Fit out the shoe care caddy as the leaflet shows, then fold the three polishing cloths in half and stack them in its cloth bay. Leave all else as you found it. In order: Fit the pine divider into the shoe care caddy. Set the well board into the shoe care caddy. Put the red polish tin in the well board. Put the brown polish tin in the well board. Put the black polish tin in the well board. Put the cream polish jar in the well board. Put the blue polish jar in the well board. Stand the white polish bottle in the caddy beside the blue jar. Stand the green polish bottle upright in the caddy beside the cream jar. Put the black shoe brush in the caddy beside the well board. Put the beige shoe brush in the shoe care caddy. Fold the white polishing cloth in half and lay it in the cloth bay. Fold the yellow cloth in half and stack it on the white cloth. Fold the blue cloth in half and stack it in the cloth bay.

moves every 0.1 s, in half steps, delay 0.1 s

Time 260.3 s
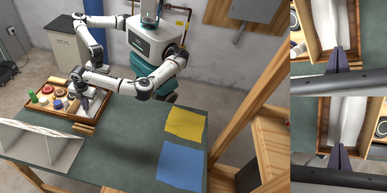C547 R444709458495600499403495523003e411634524 L433708413495600505597506477003e509645395

R483514505 L483514505
R483514505 L484514503
R486516504 L486516504
R487516502 L486516504
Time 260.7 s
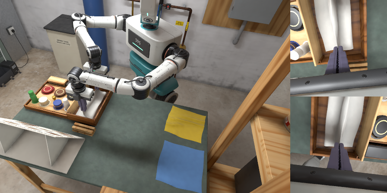C547 R440712459495600499403495523003e410636526 L429711414495600505597506477003e506647398

R487516502 L487516502
R486516504 L487516502
R488518504 L488518504
R490518503 L489518502
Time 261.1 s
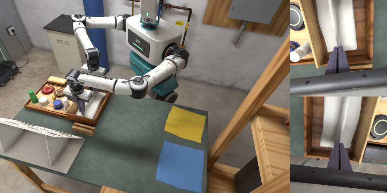C547 R437715459495600499403495523003e409638528 L426715415495600505597506477003e504649400

R490518503 L489518500e488500511
R490518503 L490518503
R493518502 L492516504
R494514500 L496516501
